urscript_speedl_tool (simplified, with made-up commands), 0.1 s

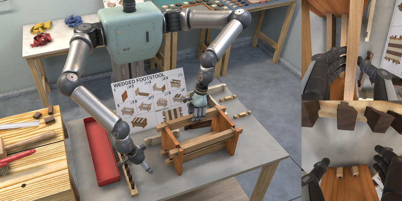R -66 1080 812, 30 90 30, -53 -11 84, 100, tips 0 -60 145, 23 58 147, 0 58 147, -23 58 147. L 180 959 989, -19 97 -12, -38 4 92, 16, tips 0 17 144, 23 -16 146, 0 -16 147, -23 -16 146. Base. Camera 1995, -2 65 76, 100 3 0

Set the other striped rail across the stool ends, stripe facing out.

right: speedl(in_tool([0.000, 0.000, 0.000, 0.00, 0.00, 0.00]), a=5)
right: rq_move(52)
right: set_thumb([0.000, 0.000, 0.000])
right: set_index([0.000, 0.000, 0.000])
right: set_middle([0.000, 0.000, 0.000])
right: set_ring([0.000, 0.000, 0.000])
left: speedl(in_tool([0.000, 0.000, 0.000, 0.00, 0.00, 0.00]), a=5)
left: rq_move(253)
left: set_thumb([0.000, 0.014, 0.013])
left: set_index([0.000, 0.000, 0.000])
left: set_middle([0.000, 0.012, -0.002])
left: set_ring([0.000, 0.001, 0.009])
set_base([0.000, 0.000, 0.00])
